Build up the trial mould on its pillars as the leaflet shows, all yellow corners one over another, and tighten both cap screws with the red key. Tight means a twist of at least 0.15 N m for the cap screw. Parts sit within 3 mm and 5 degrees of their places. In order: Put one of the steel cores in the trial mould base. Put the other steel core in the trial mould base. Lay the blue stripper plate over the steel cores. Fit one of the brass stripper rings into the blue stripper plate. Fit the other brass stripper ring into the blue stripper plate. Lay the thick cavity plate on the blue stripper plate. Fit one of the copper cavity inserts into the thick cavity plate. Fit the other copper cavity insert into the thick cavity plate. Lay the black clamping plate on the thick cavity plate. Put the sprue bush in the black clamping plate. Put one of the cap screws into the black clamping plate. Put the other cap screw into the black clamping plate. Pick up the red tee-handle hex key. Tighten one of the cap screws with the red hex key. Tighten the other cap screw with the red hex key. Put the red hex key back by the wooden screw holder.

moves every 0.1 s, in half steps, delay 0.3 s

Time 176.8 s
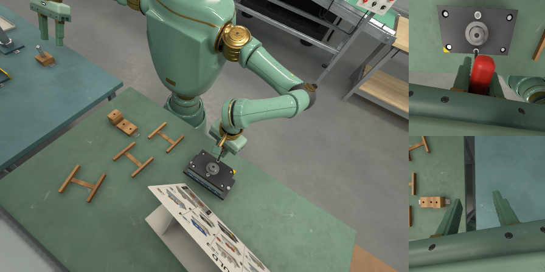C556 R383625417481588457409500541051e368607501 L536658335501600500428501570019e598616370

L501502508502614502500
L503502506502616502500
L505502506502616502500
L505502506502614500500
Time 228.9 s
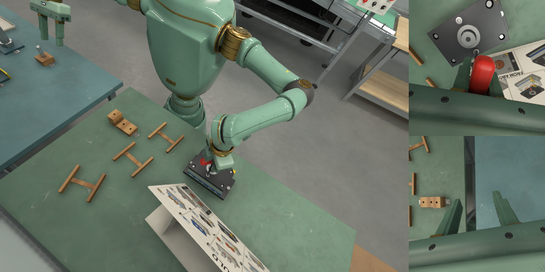C556 R383625417481588457409500541051e368607501 L528659322500600500526500404019e588607363

L500502496500594502500
L498502496500604502500
L498502496500606502500
L496502496500608500500
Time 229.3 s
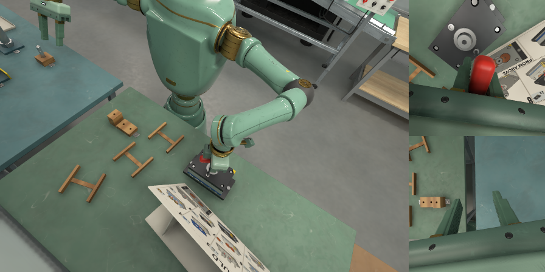C556 R383625417481588457409500541051e368607501 L528659321501600500497500400019e588607362

L494502499500608500500e496486496
L494502499500606500500
L494502501502606502500
L494502501502608502500
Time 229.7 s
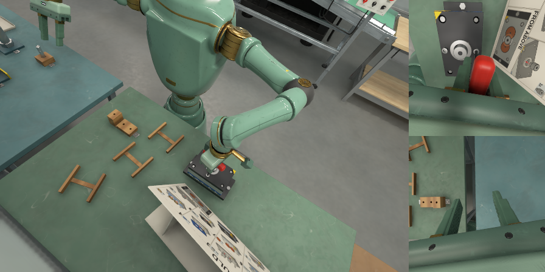C556 R383625417481588457409500541051e368607501 L528659320500600499428500430019e587606362

L494502503502608502500
L494502505500606502500
L496502504500606500500
L497502506502608500500
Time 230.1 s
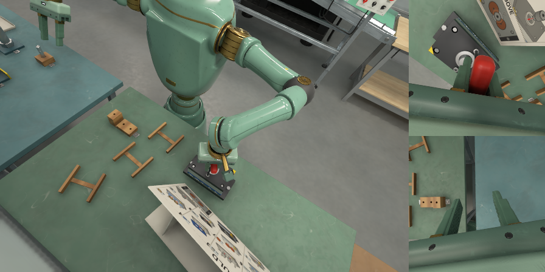C556 R383625417481588457409500541051e368607501 L527659319500600499400500501019e586604362

L497502506502608500500
L499502508502608500500e500490504
L499502508502604502500e500490502
L501502506502590500500e500492502
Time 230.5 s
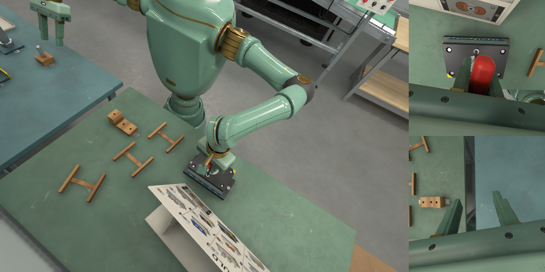C556 R383625417481588457409500541051e368607501 L525659320500600499437501577019e585603362

L501502506502572500500
L501502506502562500500
L503502506502562500500
L503502506502560500500
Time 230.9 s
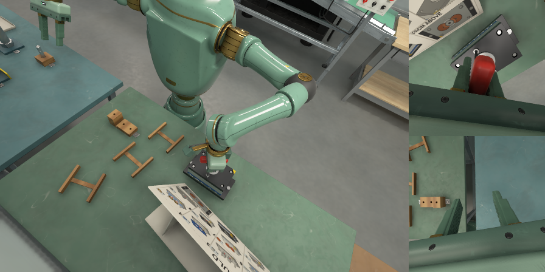C556 R383625417481588457409500541051e368607501 L525659321500600499501501600019e585601362

L503502506502560500500
L502502504502560500500
L502502504502560502500
L504502504502560500500
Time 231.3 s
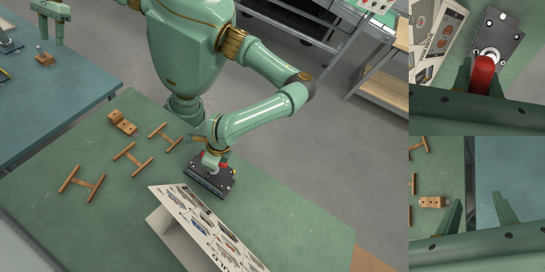C556 R383625417481588457409500541051e368607501 L525659322500600500545500589019e586600362

L504502504500560500500
L504502504500562500500
L504502504502560500500
L502502502502546500500
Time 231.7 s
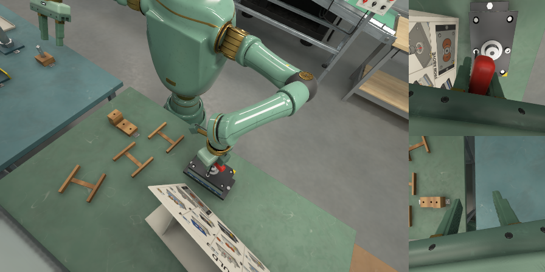C556 R383625417481588457409500541051e368607501 L526659322500600500579500562019e586600362

L500500500500480500500
hold
hold
hold
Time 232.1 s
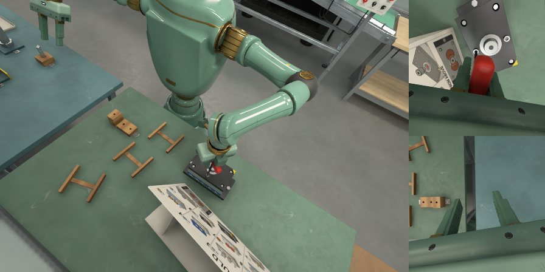C556 R383625417481588457409500541051e368607501 L526659323500600500595500532019e587600363

hold
L502500500498512500500
L502500500498524500500
L502500500500530500500
L502500500500528500500
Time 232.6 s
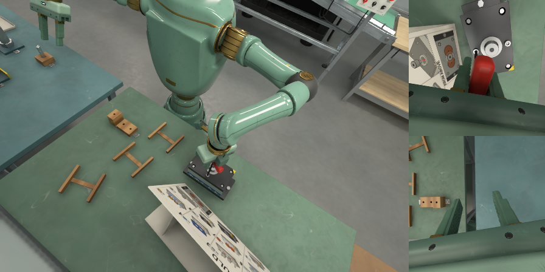C556 R383625417481588457409500541051e368607501 L526659323500600500588500547019e587600363

L502500500500518500500
hold
hold
L500500500500494500500
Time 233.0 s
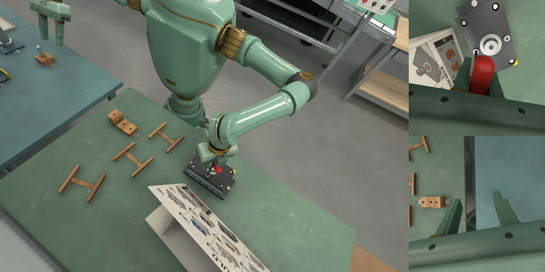C556 R383625417481588457409500541051e368607501 L526659323499600500595501532019e587600363

L500498500500486500500
L500492500500486500500
L500482500
L496468502498496500500
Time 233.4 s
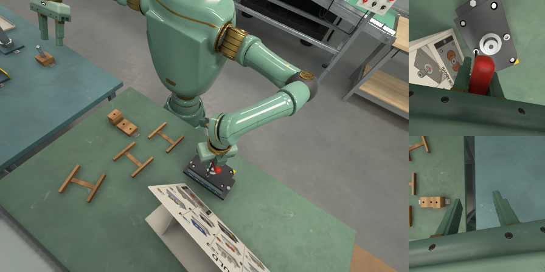C556 R383625417481588457409500541051e368607501 L526659323500600500596501528019e587600363

L489460509498492500500
L462474528500476498500
L434494544500460498500
L417506556500450500500
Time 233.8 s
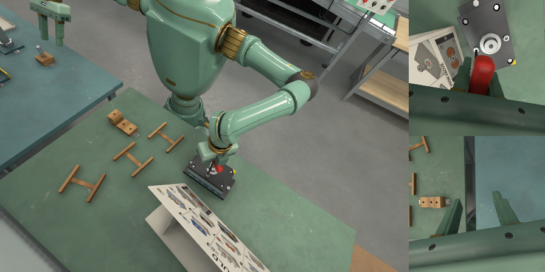C556 R383625417481588457409500541051e368607501 L526655323499600500593501536019e587599363

L415508560500446502500e448492477
L415508560502446502500e442488477
L413506560500444502500e436496476
L411506560500446502500e430502476
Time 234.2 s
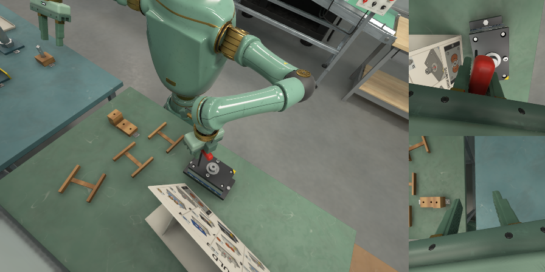C556 R383625417481588457409500541051e368607501 L514653330501600499581500558019e580597360

L411508558500446502500e428504478
L413508558500446502500e424500483
L413506560500444502500e421504487
L413506560500444500500
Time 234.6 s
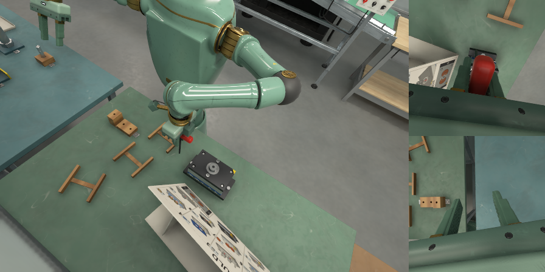C556 R383625417481588457409500541051e368607501 L496655343501600499552500585019e567596355

L413508558500446500500
L411508558500446502500
L413506558500446502500
L413506558500446502500
